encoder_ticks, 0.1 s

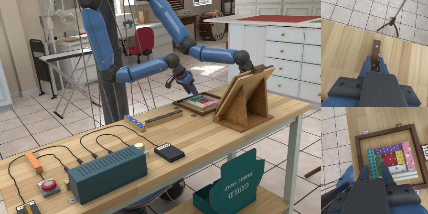R joints -36 2 104 20 -81 -39, 404 112 68, 13 51 -85, 97 -24 1, 37. L joints 1 33 57 -34 -84 81, 645 350 62, 9 56 -82, 99 -17 0, 23. Torso joints 706. Camera 1307 -1098 585, -64 68 -36, 74 66 -8
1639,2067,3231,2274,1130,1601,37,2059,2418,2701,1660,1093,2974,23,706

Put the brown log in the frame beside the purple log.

1709,2029,3300,2289,1093,1590,41,2049,2353,2841,1673,1069,2873,1,706
